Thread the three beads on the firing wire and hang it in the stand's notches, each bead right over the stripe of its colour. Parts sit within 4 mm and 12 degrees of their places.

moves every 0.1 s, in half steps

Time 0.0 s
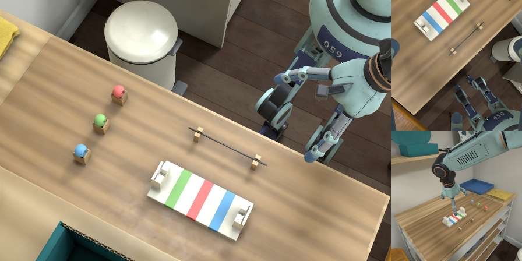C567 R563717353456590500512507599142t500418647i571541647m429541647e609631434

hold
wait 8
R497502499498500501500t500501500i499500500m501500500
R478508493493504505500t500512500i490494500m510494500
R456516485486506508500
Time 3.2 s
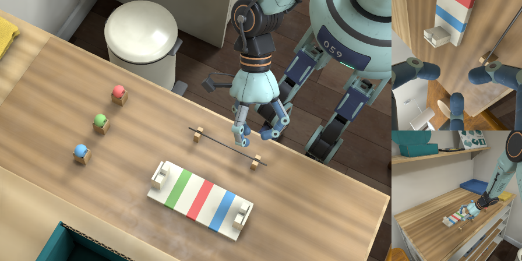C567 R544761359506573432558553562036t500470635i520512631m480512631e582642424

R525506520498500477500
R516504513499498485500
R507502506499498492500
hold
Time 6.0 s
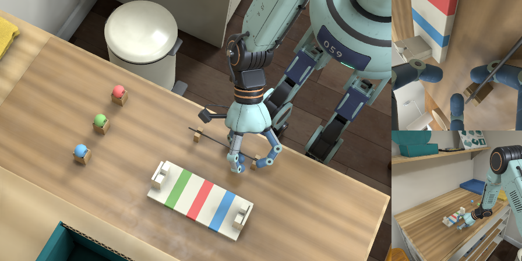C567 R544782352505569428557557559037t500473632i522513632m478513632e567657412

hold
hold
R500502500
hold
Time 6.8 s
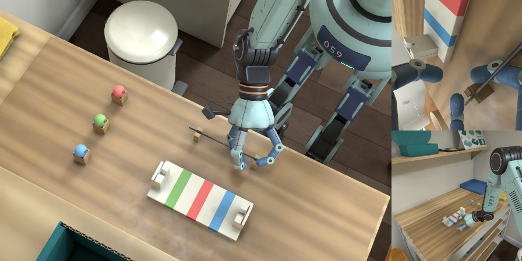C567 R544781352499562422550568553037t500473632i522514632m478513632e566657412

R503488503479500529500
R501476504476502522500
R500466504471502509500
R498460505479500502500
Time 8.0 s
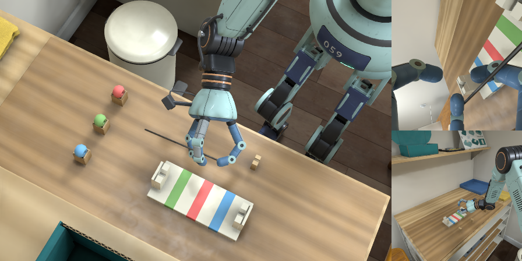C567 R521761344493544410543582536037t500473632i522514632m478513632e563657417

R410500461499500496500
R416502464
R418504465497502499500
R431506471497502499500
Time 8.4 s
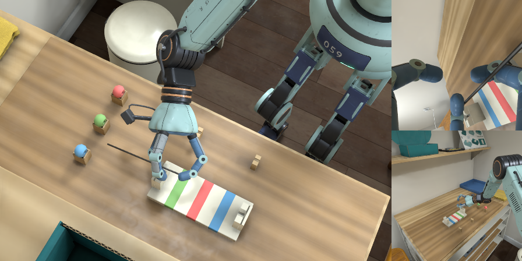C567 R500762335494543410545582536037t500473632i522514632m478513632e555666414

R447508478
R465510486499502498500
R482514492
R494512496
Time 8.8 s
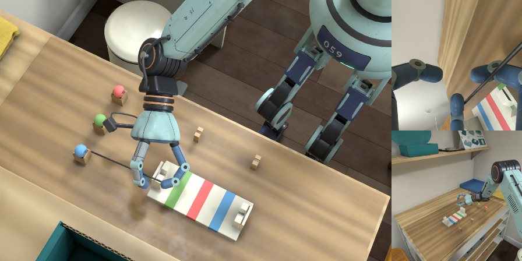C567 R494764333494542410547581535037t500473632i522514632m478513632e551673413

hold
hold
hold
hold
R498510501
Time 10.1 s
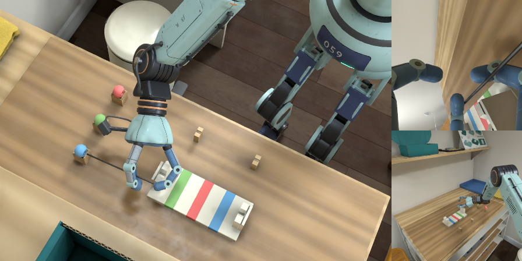C567 R490771334493542410548581534037t500473632i522514632m478513632e547679413

R490502506
R488500507
R484500508
R475504512
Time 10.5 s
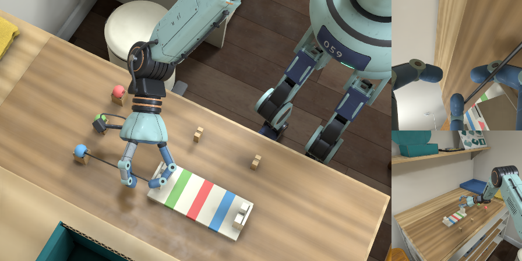C567 R487771335493542410547581534037t500473632i522514632m478513632e545680414

R466506517
R455508522
R449510524
R457512521501502504500
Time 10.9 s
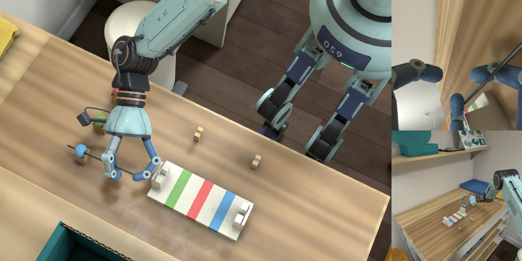C567 R478773340493542410548581534037t500473632i522514632m478513632e541686417

R465514520504502509500
R476512511504500511500
R486510508505500509500
R493506505504500505500
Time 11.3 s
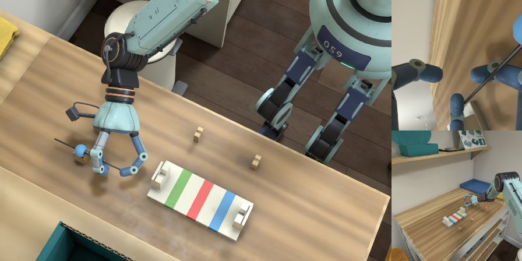C567 R472776343491544411542583537037t500473632i522514632m478513632e539689418

hold
hold
hold
R501490497
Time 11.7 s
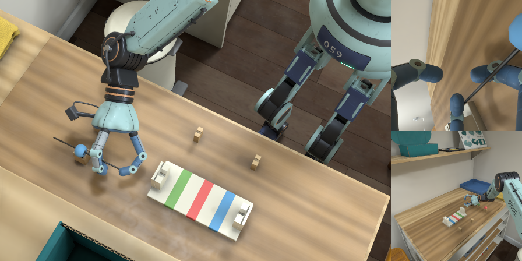C567 R472776343490545411542583537037t500473632i522514632m478513632e539689418

R501480497
R504470499501500502500
R511464502i501499500
R533462513501500502500
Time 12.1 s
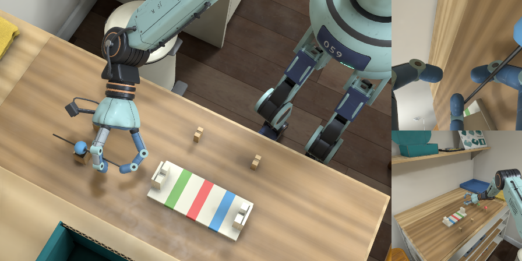C567 R473770343490545411541583537037t500473632i523514632m478513632e541684418

R556468528501500502500
R570478542501500502500
R577490550501500502500
R580498553501500502500
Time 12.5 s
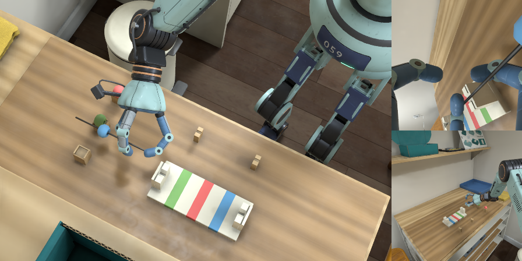C567 R487765351488545412540584537037t500473632i523513633m478513632e548670422

R582502552503498501500
R578502552503498501500
R572502548501498502500
R560504539501498502500i499500500
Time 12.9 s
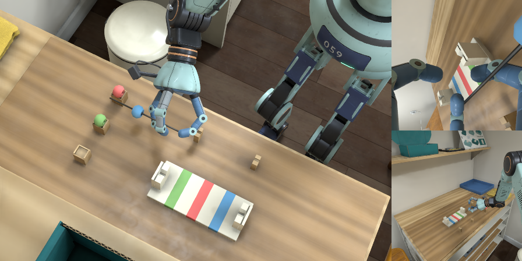C567 R504765362487546412538584538037t500473632i523513633m478513632e554661425

R548504531
R532502522503498501500
R520500514
R511500506
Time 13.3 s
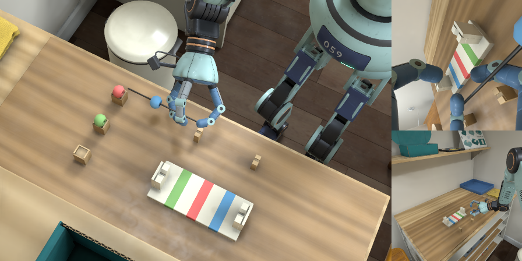C567 R511766367487546412537584539037t500473632i523513633m478513632e557658427

hold
hold
hold
R500510500
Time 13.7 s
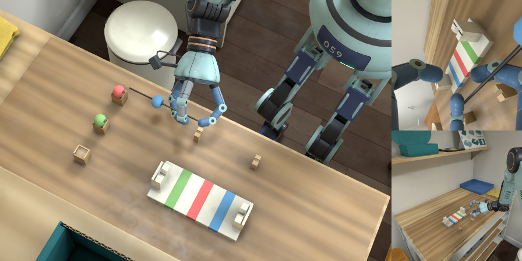C567 R512766367487546412537584539037t500473632i523513633m478513632e557658427

R500520500
R498532501
R496540501
R495538504
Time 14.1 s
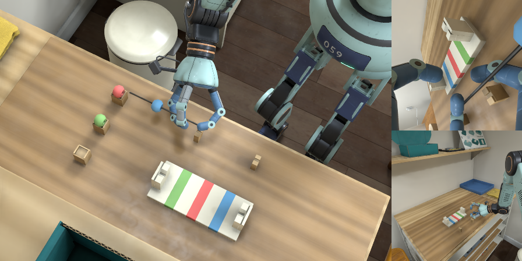C567 R512772368488546412537584539037t500473632i523513633m478513632e553662426

R491530505
R490518506i500499500
R490508506
R490502506
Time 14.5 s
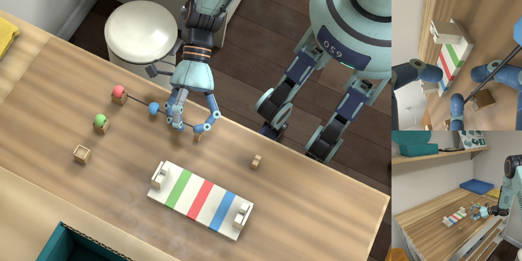C567 R510777369488546412537584539037t500473632i523513633m478513632e549666426

R491500505
R489500504
R489500504
R488500507
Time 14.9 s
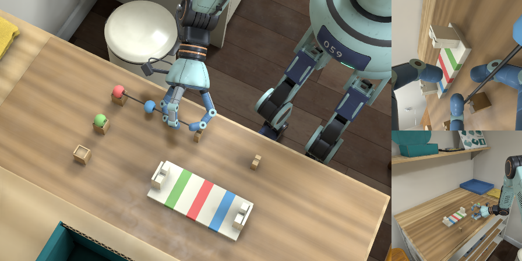C567 R507777370488546412537584539037t500473632i523513633m478513632e549667427

R486500508
R480500510
R473500513
R464500518i500500501
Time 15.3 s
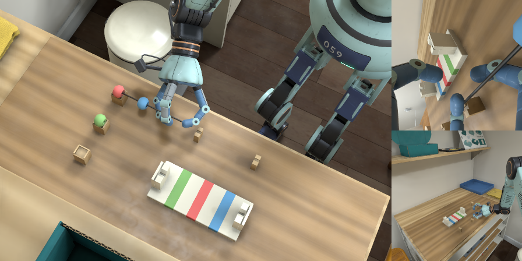C567 R503777372488546412537584539037t500473632i523513633m478513632e547668429

R460502519
R464502518
R469500514i500500499
R480500510
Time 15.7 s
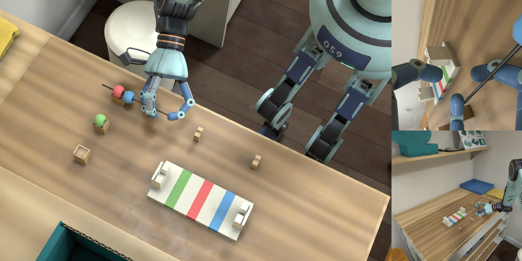C567 R495777376488546412537584539037t500473632i523513633m478513632e544671432

R488500507500500500500
hold
R498500501
hold
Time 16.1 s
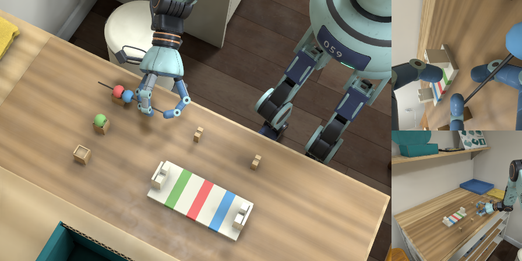C567 R493777377488546412537584539037t500473632i523513633m478513632e544672433

hold
hold
R500490500
R502480499
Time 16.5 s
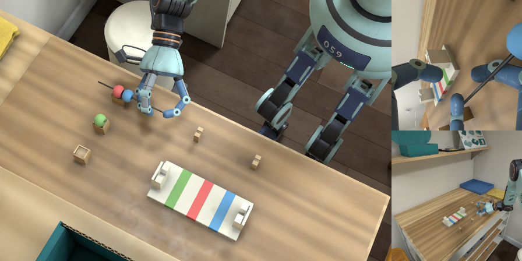C567 R493776377488546412537584539037t500473632i523513633m478513632e544671433

R506468498
R509462490
R516460464
R525464437i499499499
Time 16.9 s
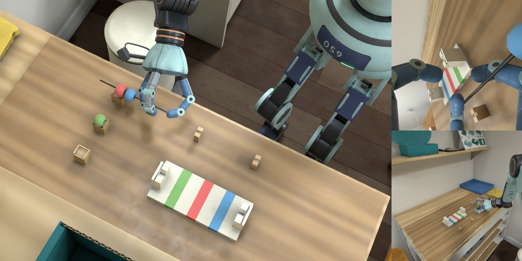C567 R495769373488546412537584539037t500473632i523514633m478513632e549665431

R530478420
R527492415i499499500
R523500425
R518500442
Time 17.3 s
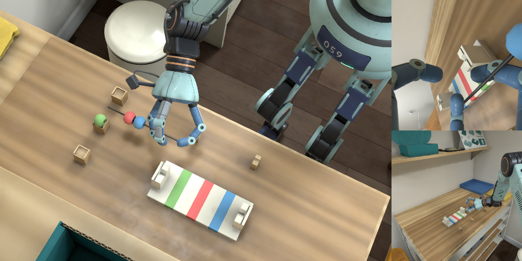C567 R502766355488547412537584539037t500473632i523513633m478513632e554663423

R514500458
R510500475501500502500
R504500488
hold
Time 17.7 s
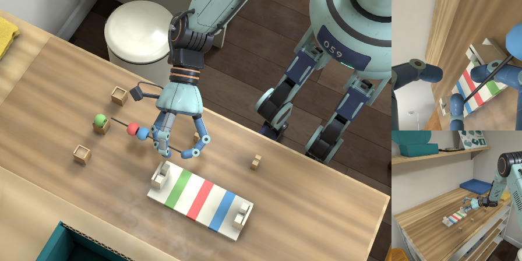C567 R503766350488547412537584540037t500473632i523513633m478513632e555663419

hold
hold
hold
R500508500
R500520500
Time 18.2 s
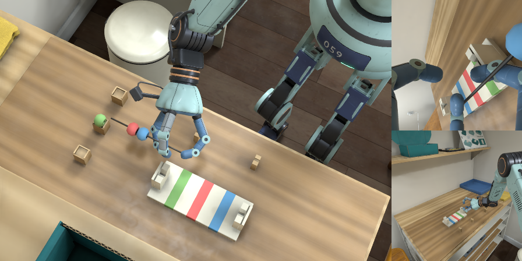C567 R503767350488547412537584540037t500473632i523513633m478513632e555663419

R498532501
R496538501
R494536502500498500500
R491530505i500499500
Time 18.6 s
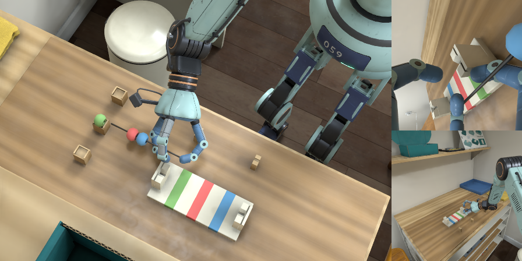C567 R503774350488547412537584540037t500473632i523513633m478513632e551669418

R490518506
R490508506
R490500506
R490500506
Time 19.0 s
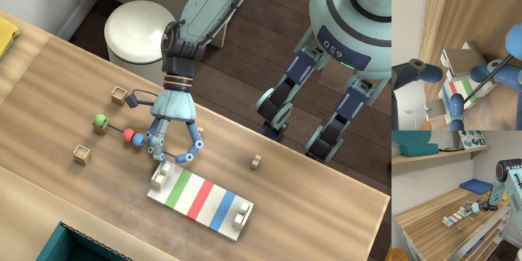C567 R500777351489547412536584540037t500473632i523513633m478513632e549671418

R489500504
R489500504
R490500506
R488500507i500500499
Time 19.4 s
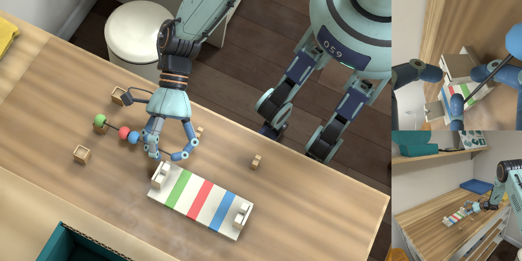C567 R498777352488547412536584540037t500473632i523513633m478513632e548672419

R482500509
R475500512
R473500513
R475500512
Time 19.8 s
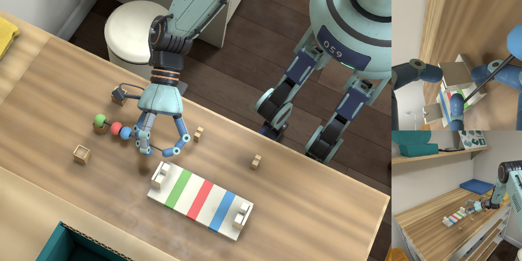C567 R493777355488546412536584540037t500473632i523513632m478513632e546674421

R482500509
R488500507i500500501
hold
R498500501
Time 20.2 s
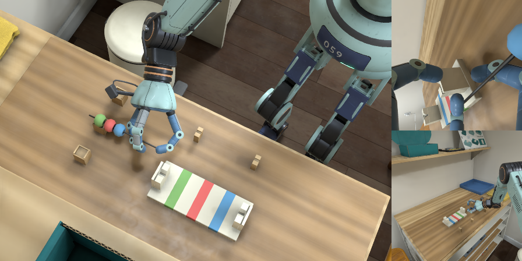C567 R490777356489546412536584540037t500473632i523514633m478513632e545675422

Ri499499500
hold
hold
R500490500
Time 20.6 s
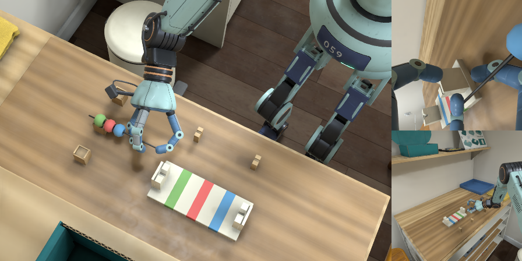C567 R490777356488546412536584540037t500473632i523514633m478513632e545675422

R500480500
R504470499
R509464496499500498500i499499499m499500500
R522454485
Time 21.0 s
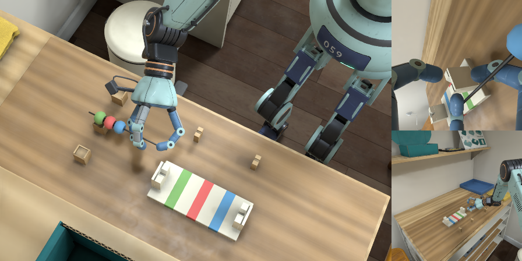C567 R491771356488546412537584540037t500473632i523514633m477513632e548671423

R536450471499500498500
R554462456499500496500i500498499
R565478445
R570488441499500498500m500501501
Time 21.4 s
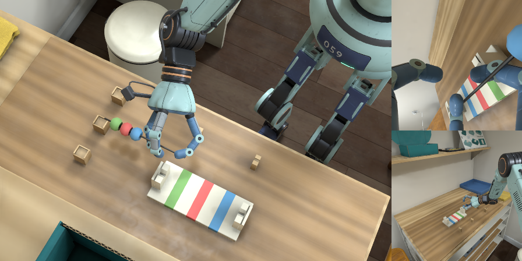C567 R502763347489546412539584539037t500473632i523513632m477513632e556663419

R570494441499500498500i500499500
R572496441499498496500
R570498441
R565500445499500498500
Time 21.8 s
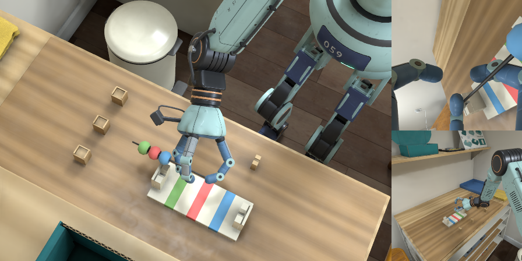C567 R517762334490545411540583538037t500473632i523513632m477513633e563659412

R564502448499500498500
R552504457499500498500
R542506465499500498500i500500501
R526510479
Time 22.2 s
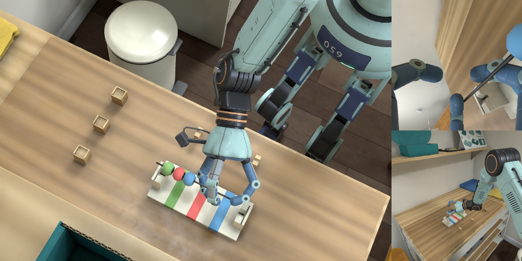C567 R528763324491545411542583538037t500473632i523513633m477513633e569659407

R512514491499500498500
Ri499500499
hold
R500500500
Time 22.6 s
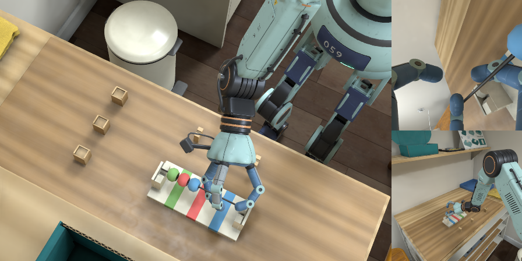C567 R530765323491545411542583537038t500473632i523514633m477513633e568660405

Rm500500499
Ri500499499
hold
R500510500499496503500
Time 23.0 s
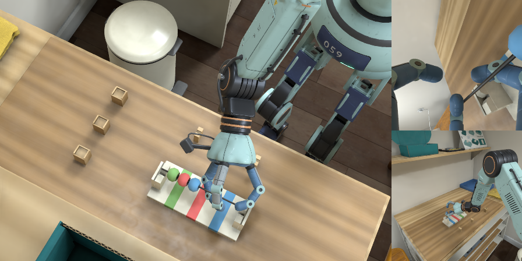C567 R530765323491545411542583537037t500473632i523514632m477513632e568660405

R502522499499494503500i500498500
R502526499
R500522500
R501516502i499499500m500501501
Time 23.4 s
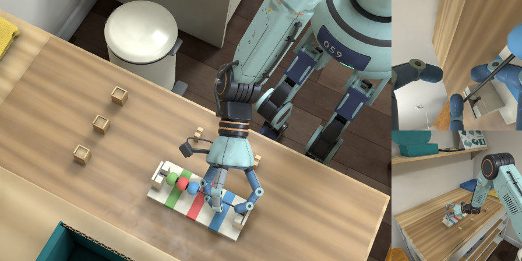C567 R530769323493544410540583538037t500473632i523513632m477513632e566664403

R501512502
R500508500
hold
hold
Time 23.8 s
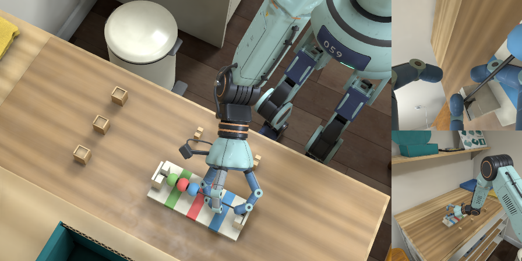C567 R530771323493544410541583538037t500473632i523513633m477513633e565665403

hold
Rm501500500
R500502500503500497500
R499508498506502487500
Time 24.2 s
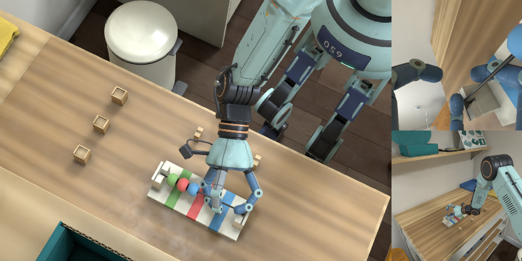C567 R530771323493544411541583538037t500473632i523513633m477513633e565665403

R499510498511502479500
R497510497513500473500i499500500
R495510498517498472500m499500500
R493512498523496472500
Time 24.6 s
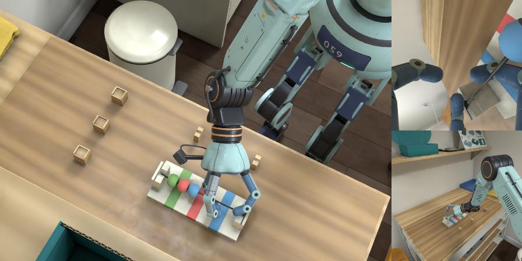C567 R530774323501552415554572544036t500473632i523513633m478513633e564665403

R493510498525496476500
R493508498523498481500i501500500
R494506500518498485500
R496506500516498485500
